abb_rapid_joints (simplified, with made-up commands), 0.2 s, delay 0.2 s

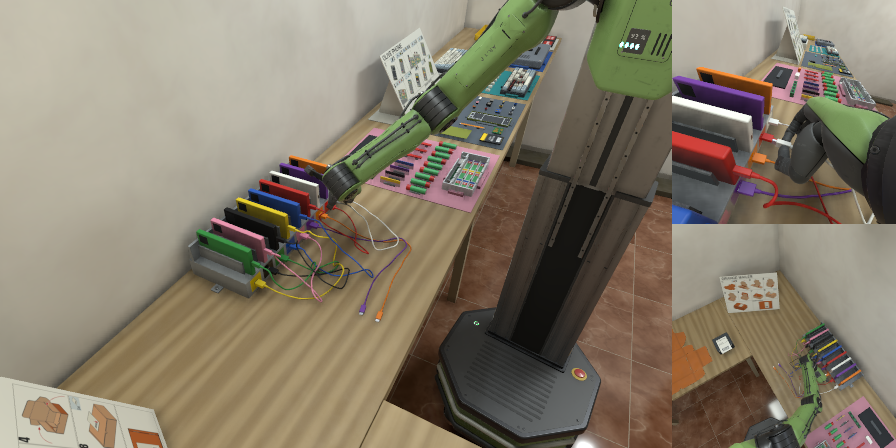R joints 11 33 57 -103 166, 298 -557 82, 0 -42 -91, -100 -7 4, 0, tips 18 36 106, 19 54 108, 7 45 62, -10 44 56. Torso joints 884. Base. Camera 1056 40 789, -61 -48 -63, -60 80 -2
MoveAbsJ [11.3,33.2,56.6,-103.4,166.5], v10, fine, tool0;
g_MoveTo 0.0;
Set_thumb [17.5,35.7,106.4];
Set_index [18.8,53.6,108.0];
Set_middle [6.7,45.1,62.0];
Set_ring [-9.9,43.7,55.7];
Set_torso [883.8];
Set_base [0.0,0.0,0.0];

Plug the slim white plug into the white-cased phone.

MoveAbsJ [12.0,33.3,55.5,-103.1,166.7], v30, fine, tool0;
Set_thumb [18.0,42.7,102.6];
Set_index [19.9,47.2,104.1];
Set_middle [6.7,44.4,62.7];
Set_ring [-9.9,43.8,55.7];
